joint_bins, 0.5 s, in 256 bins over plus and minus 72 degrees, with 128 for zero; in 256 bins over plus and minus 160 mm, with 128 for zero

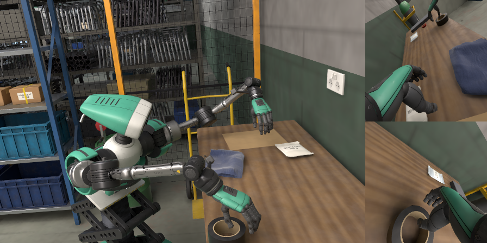R joints 135 18 -107 39 112 -57 -3, 811 -142 65, 9 3 -100, 92 38 9, 46, tips 15 16 125, 21 77 125, 4 77 125, -13 78 122, -27 80 109. L joints 128 66 -66 67 104 -98 -34, 587 433 135, -1 0 -100, -74 67 1, 77, tips 15 -1 124, 21 -93 126, 4 -93 125, -13 -93 121, -27 -94 107. Torso joints 65. Camera 1200 -800 642, -62 72 -31, 77 63 -10

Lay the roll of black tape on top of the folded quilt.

124 133 127 138 123 135 133 122 128 128 128 128 128 128 128 128 128 128 128 128 128 128 128 128 128 128 128 128 128 128 205 128 128 128 128 128 128 128 128 128 128 128 128 128 128 128 128
